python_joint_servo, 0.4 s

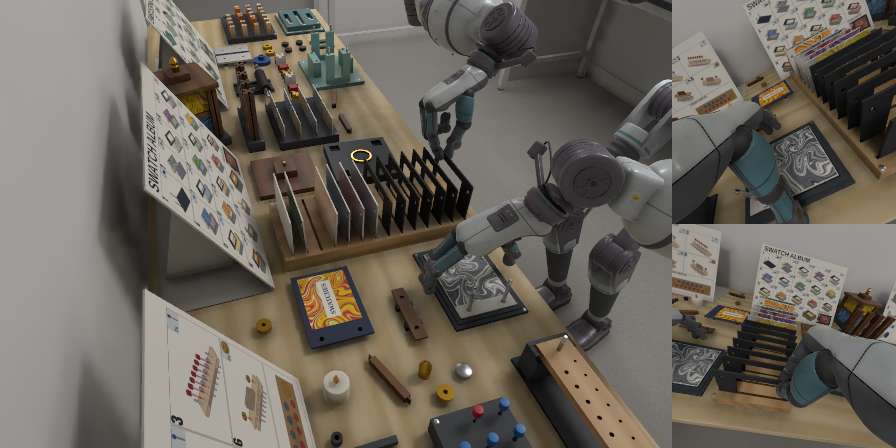R joints 95 41 -73 125 35 -91 103, 686 -40 108, 12 28 -95, 93 -37 1, 0, tips 21 49 152, 25 66 154, 9 56 79. L joints 74 45 -46 104 46 -70 36, 789 194 30, -2 -11 -99, -99 17 0, 119, tips 22 22 147, 30 -138 148, 6 -140 149. Torso joints 410. Base. Camera 1245 590 650, -33 -66 -67, -89 45 -1
right.servo_j([1.658, 0.717, -1.281, 2.176, 0.605, -1.588, 1.799])
right.gripper.move(0.000)
right.move_thumb(0.021, 0.049, 0.152)
right.move_index(0.025, 0.066, 0.154)
right.move_middle(0.009, 0.056, 0.079)
left.servo_j([1.293, 0.786, -0.799, 1.815, 0.806, -1.225, 0.633])
left.gripper.move(0.119)
left.move_thumb(0.022, 0.022, 0.147)
left.move_index(0.030, -0.138, 0.148)
left.move_middle(0.006, -0.140, 0.149)
torso.move(0.410)
base.move(0.000, 0.000, 0.000)

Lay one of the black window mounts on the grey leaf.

right.servo_j([1.725, 0.710, -1.232, 2.187, 0.694, -1.643, 1.779])
right.gripper.move(0.001)
right.move_thumb(0.023, 0.065, 0.146)
right.move_index(0.028, 0.051, 0.148)
right.move_middle(0.009, 0.055, 0.079)
left.servo_j([1.294, 0.786, -0.798, 1.817, 0.807, -1.227, 0.634])
left.gripper.move(0.118)
left.move_thumb(0.022, 0.022, 0.146)
left.move_index(0.030, -0.138, 0.149)
torso.move(0.409)
